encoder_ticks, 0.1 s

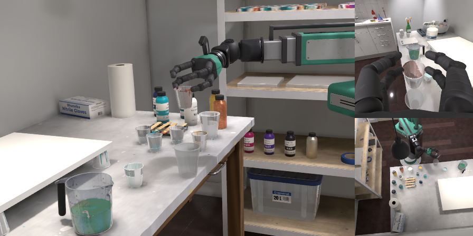R joints -64 21 38 74 -58 9, 168 691 279, -49 84 -23, 86 50 0, 44, tips 18 -31 146, 18 30 146, -18 31 146, -18 -30 146. Torso joints 805. Camera -1006 1162 511, 90 -34 -26, -37 -93 -5
1323,21,38,2895,1394,2146,44,18,-31,146,18,30,146,-18,31,146,-18,-30,146,805

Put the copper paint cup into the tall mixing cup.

1323,21,38,2901,1394,2143,45,18,-31,146,18,30,146,-18,15,142,-18,-15,143,777
